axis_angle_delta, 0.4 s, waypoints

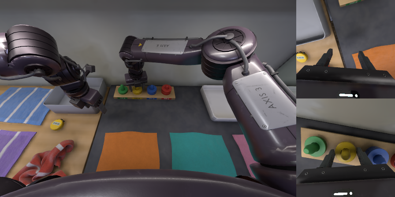R 576 68 46, 17 4 -98, 24 -97 0, 62. L 383 227 131, 9 -3 -100, -34 -94 0, 73. Base. Head 0 52. Camera 131 2 523, 61 0 -79, 0 -100 0

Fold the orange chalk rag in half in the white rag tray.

right position: 0.0 -0.1 -0.1; gripper: 7.2
left position: 0.0 0.0 0.0; rotation: -0.02 0.57 0.82 0.1
base: 0.0 0.0 0.0
head: -0.1 0.0
